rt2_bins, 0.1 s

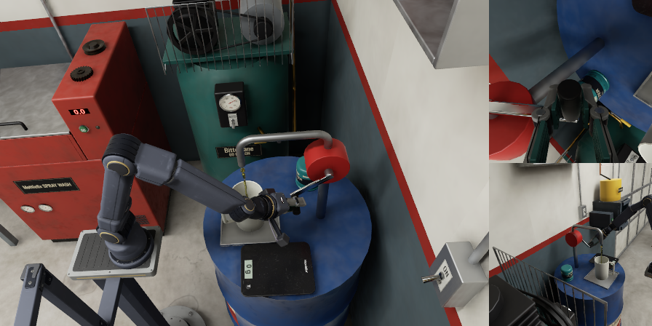R 607 60 204, 63 45 -63, -71 0 -70, 21. Camera 535 -539 1073, -6 66 -75, 100 -1 -9

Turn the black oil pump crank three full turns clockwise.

0 121 128 154 128 117 127 225
